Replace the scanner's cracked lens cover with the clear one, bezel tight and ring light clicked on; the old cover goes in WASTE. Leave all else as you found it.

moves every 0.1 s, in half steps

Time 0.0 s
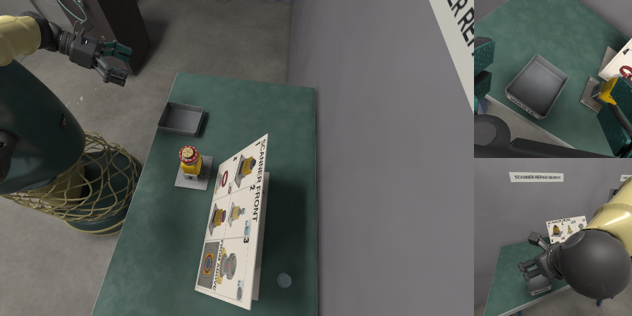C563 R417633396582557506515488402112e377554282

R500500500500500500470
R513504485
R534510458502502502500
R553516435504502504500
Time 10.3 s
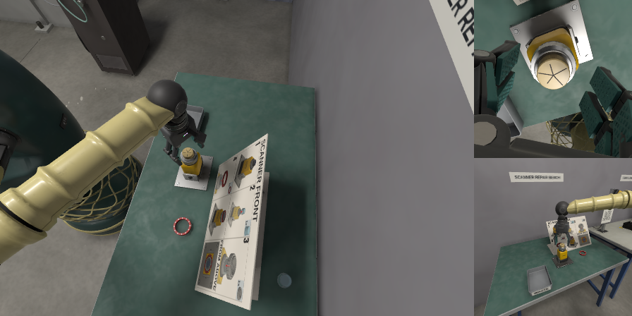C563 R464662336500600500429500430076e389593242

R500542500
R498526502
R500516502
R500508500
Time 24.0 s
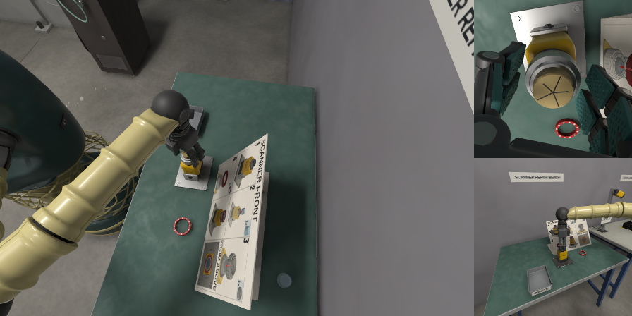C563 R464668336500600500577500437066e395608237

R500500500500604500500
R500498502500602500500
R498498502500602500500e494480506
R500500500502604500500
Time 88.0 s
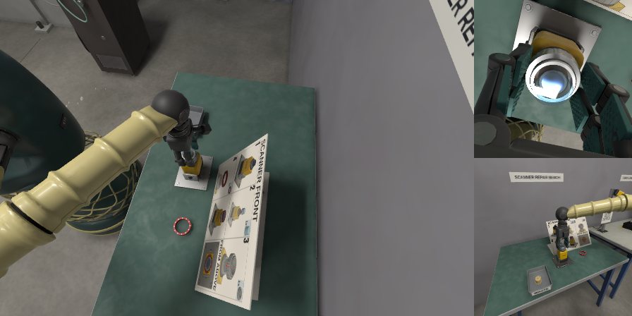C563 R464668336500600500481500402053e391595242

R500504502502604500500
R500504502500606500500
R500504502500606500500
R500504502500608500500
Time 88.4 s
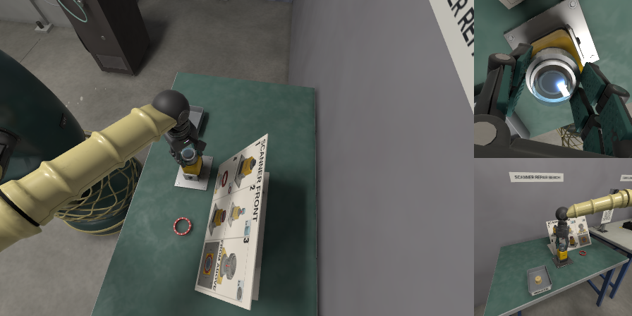C563 R464668336500600500416500446053e388587246

R500504502500608500500e485464521
R500504502500608500500
R500504502500610500500
R500504504500602500500
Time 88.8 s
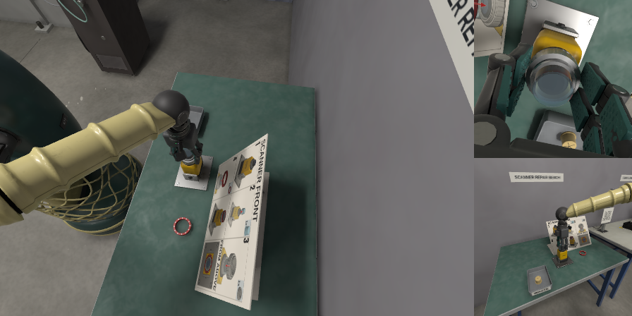C563 R464668336500600500403500525053e384578252

R500504504500562500500
R500504502500522500500
hold
hold
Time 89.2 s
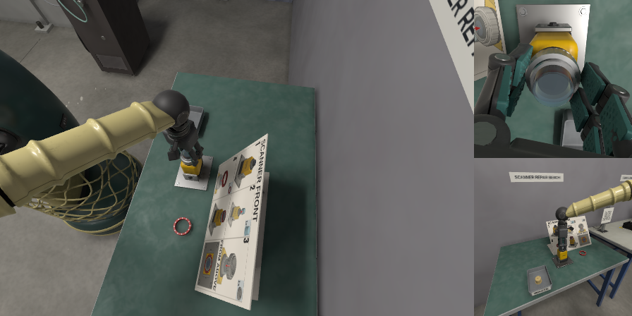C563 R464668336500600500410500543053e383574255

R500504502500498500514
R500504504500498500513
hold
hold
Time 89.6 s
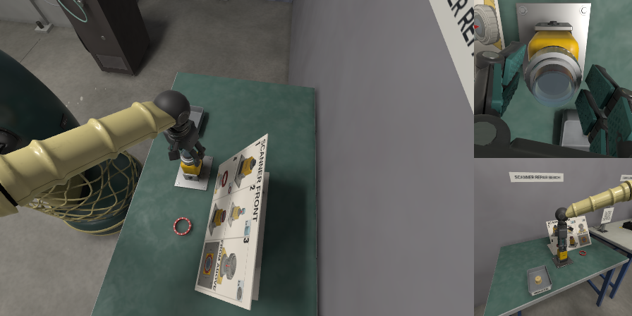C563 R464668337500600500409500542067e383575255

R498498500500492500500e503508490
R498498500500454500500e509526478
R500498500500414500500
R500498500500394500500
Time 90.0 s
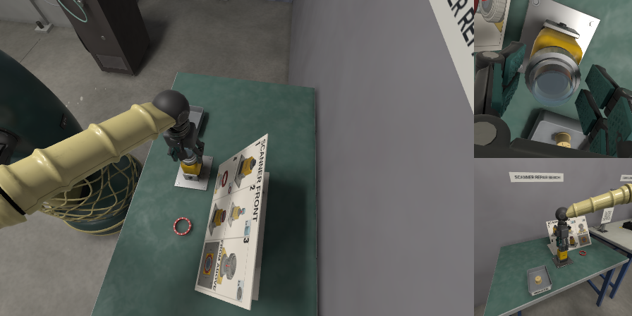C563 R464668336500600500400500499066e385579251

R500496500500390500500
R500498500500390500500
R500500500500392498500
R500500502500394498500e515542479
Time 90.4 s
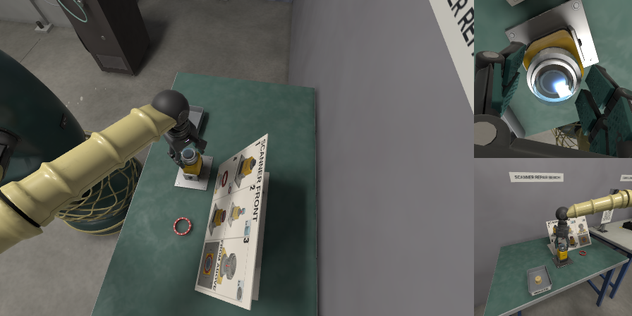C563 R464667336500600500433500426066e388588245

R500500500498396500500
R500500500498396500500
R500500502500396500500
R498500500500396500500
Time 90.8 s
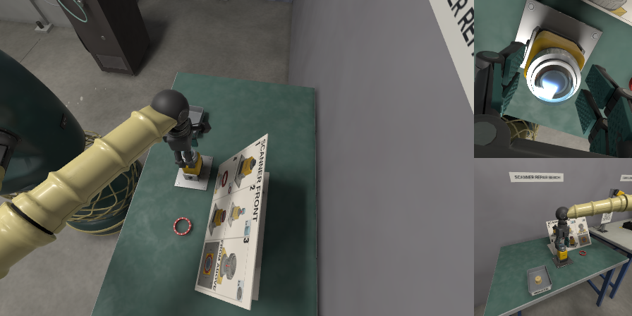C563 R464667336500600500506500400066e391596242

R500500500500396500500
R500500502500396500500e513532489
R500500502498396500500
R500500500498398500500
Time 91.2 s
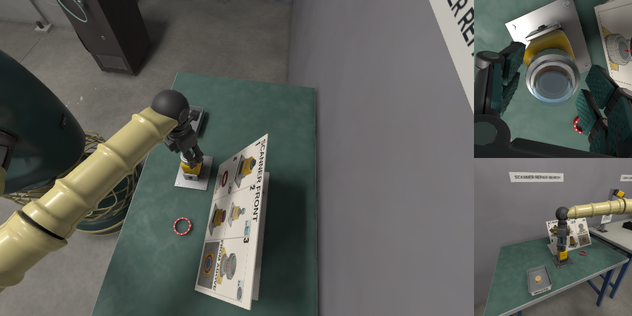C563 R464668336500600500575500434066e393602239

R498500500500398500500
R500500502500396500500
R500500500500396500500e510528493
R500500502500396500500
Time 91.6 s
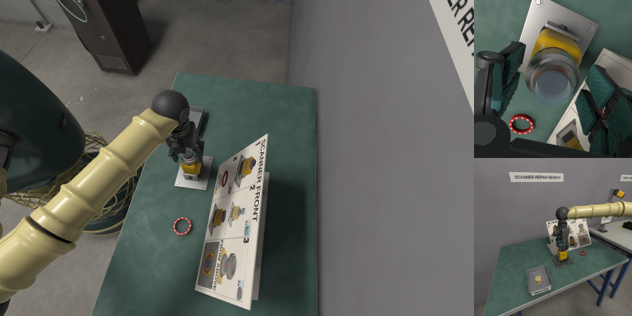C563 R464667336500600500600500507066e395607238

R500500502500396500500
R500500500498396500500
R500500500498396500500
R498500502500396500500e508526494
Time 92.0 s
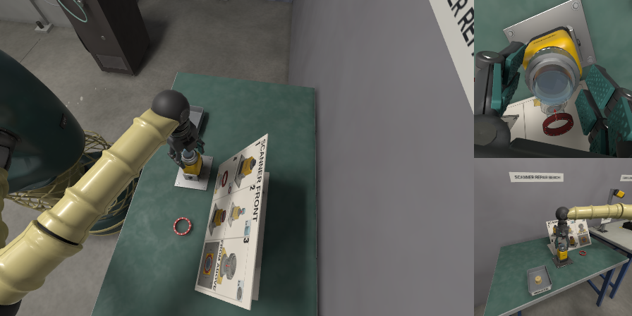C563 R464668336500600500565500576066e396612237

R498498502500396500500
R500500500498398498500
R500500500498398498500
R500500502500396500500
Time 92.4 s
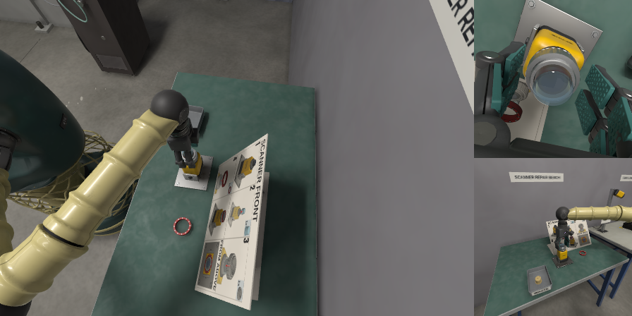C563 R464667336500600500492500600066e398616236

R500500500500396502500
R500500500498400500500e508522498
R498498502498436498500
R500500502500476500500
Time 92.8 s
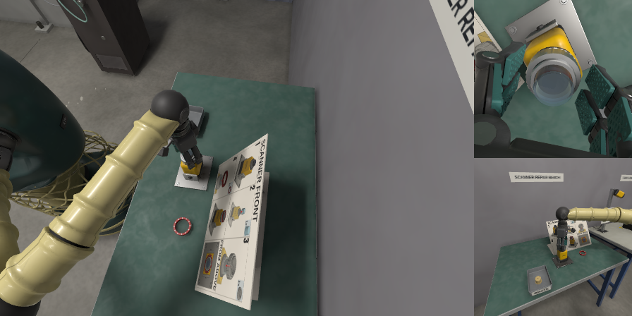C563 R464667336500600500438500579066e399620235

hold
R500500502500502500477
hold
hold
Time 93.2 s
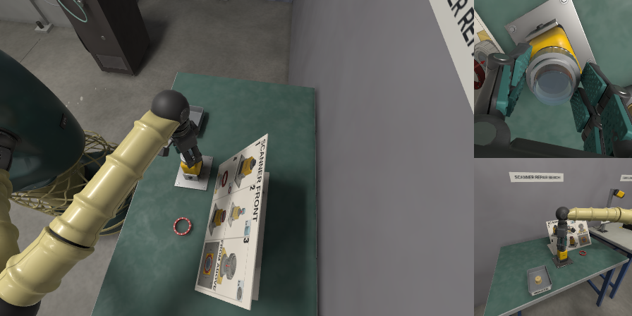C563 R464667336500600500438500579054e399620235

hold
R498500500500504500500
R498500500500538500500
R498502500500578500500
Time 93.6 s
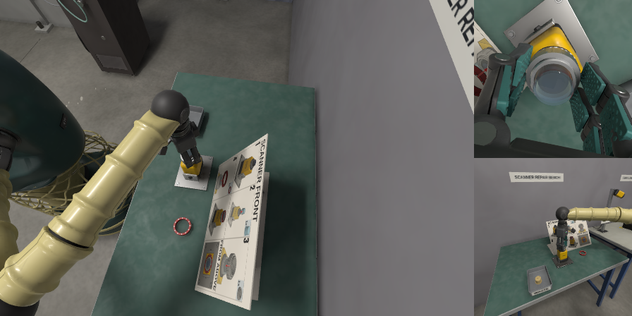C563 R464667336500600500455500589053e399619235

R498502500500598500500
R498502502500602500500
R498502502502602500500
R498502502502604500500e494486502
